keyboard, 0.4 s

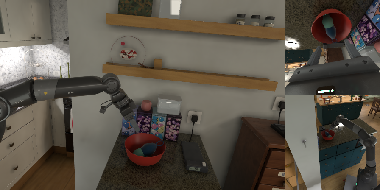R -2 389 726, 49 86 16, -29 -1 96, 78. Camera 587, 3 32 95, 100 -9 0

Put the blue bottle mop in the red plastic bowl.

esc
